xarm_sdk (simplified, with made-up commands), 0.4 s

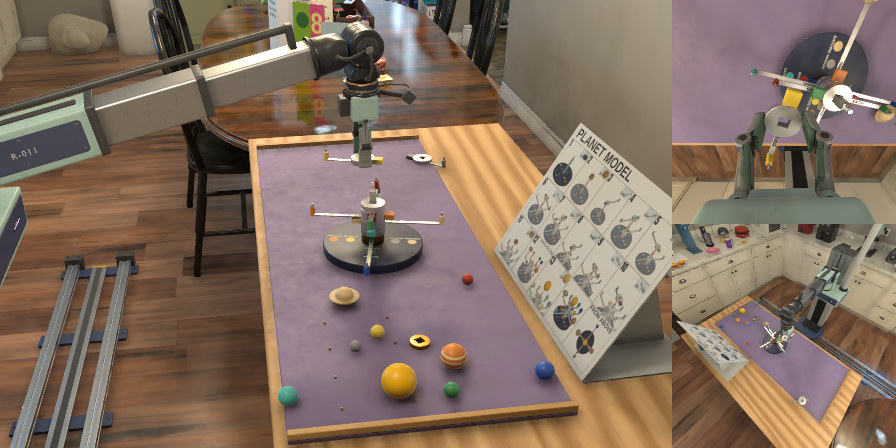R 846 120 177, 0 1 -100, 2 -100 -1, 47. Camera 594 -1371 819, 12 88 -47, 99 -14 -2
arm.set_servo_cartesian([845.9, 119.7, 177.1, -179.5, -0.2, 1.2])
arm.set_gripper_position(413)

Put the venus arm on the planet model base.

arm.set_servo_cartesian([851.1, 33.2, 186.0, -179.8, -0.1, 5.5])
arm.set_gripper_position(327)
